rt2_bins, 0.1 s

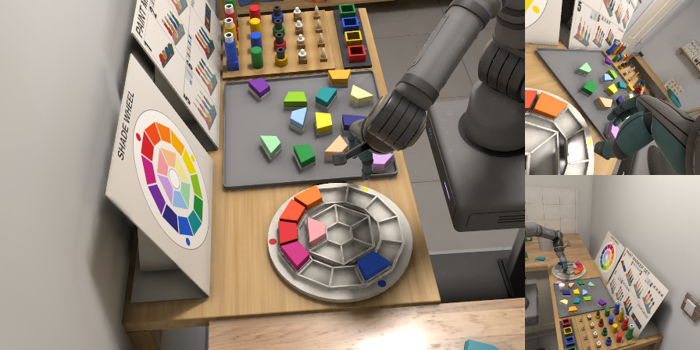R 350 161 86, 0 1 -100, 14 -99 -1, 39, tips 13 14 104, 18 65 106, 3 66 105. Base. Camera 468 880 865, 5 -67 -74, -100 2 -8

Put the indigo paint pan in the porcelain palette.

0 127 106 128 128 127 113 128 128 128 128 128 128 128 128 128 128 128 128 128
